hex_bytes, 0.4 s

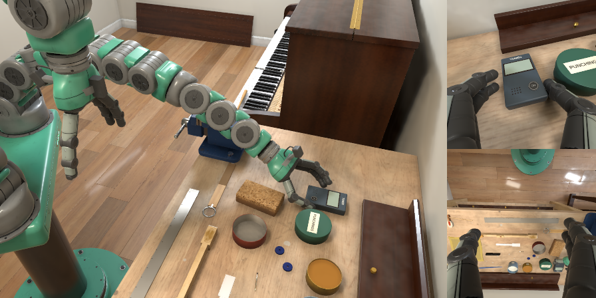R -227 385 481, 0 100 0, 25 0 97, 126, tips 0 -75 146, 12 74 147, -12 74 147. L 238 659 612, 76 50 -42, -55 14 -83, 71, tips 0 44 146, 12 -44 147, -12 -44 147. Camera 682, 0 64 77, 100 0 0

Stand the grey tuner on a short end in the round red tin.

8017FC8008008008010008008008008008008008008008008028058017FF800800D1C8006A47B780092A7D480092F7CF
